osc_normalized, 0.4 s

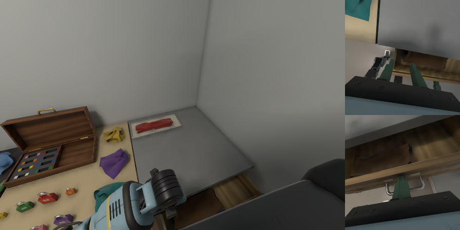R 166 -281 772, 70 6 -71, 6 -100 -2, 0. L 264 -61 893, 10 -2 -99, 4 -100 3, 42. Base. Head -17 37. Camera 92 -26 1457, 76 -24 -60, -30 -96 0

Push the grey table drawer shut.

[0.170, 0.011, -0.004, 0.004, -0.094, -0.001, 1.00, 0.000, 0.000, 0.000, 0.000, 0.000, 0.000, 0.24, 0.000, 0.000, 0.000, 0.000, 0.000]
